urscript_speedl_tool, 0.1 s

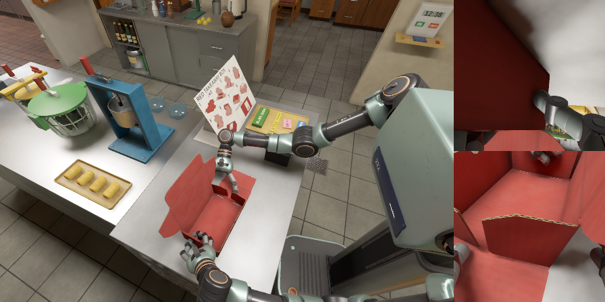R -43 775 432, -15 49 -86, -99 -9 12, 125, tips 0 -71 146, 12 71 147, -12 71 146. L -123 750 237, -36 62 70, -84 11 -53, 9, tips 0 12 144, 12 -20 145, -12 -9 145. Base. Camera 796, -1 76 65, 100 1 0

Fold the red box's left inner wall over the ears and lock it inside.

speedl(in_tool([0.000, 0.000, 0.000, 0.00, 0.00, 0.00]), a=5) # right
rq_move(2) # right
set_thumb([0.000, -0.017, -0.002]) # right
set_index([0.000, 0.000, 0.000]) # right
set_middle([0.000, 0.000, 0.000]) # right
speedl(in_tool([0.003, 0.002, 0.003, 0.00, 0.00, 0.00]), a=5) # left
rq_move(255) # left
set_thumb([0.000, 0.000, 0.000]) # left
set_index([0.000, 0.000, 0.000]) # left
set_middle([0.000, 0.000, 0.000]) # left
set_base([0.000, 0.000, 0.00])
